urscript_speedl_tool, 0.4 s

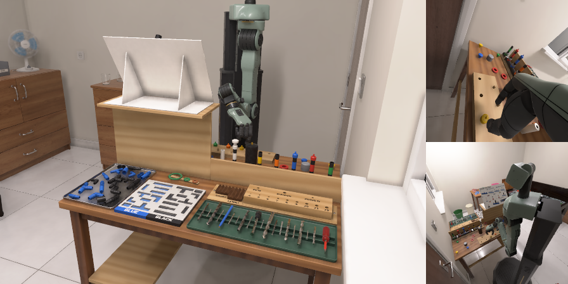R 161 573 1563, 0 100 -1, 57 -1 -82, 23, tips 19 27 148, 20 86 150, 8 52 89, -13 49 79. Base. Camera 642, 1 35 94, 100 -2 0

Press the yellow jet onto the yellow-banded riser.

speedl(in_tool([0.002, -0.019, 0.021, 0.00, 0.00, -0.02]), a=5)
rq_move(204)
set_thumb([0.000, 0.000, 0.000])
set_index([0.000, 0.000, 0.000])
set_middle([0.000, 0.000, 0.000])
set_ring([0.000, 0.000, 0.000])
set_base([0.000, 0.000, 0.000])
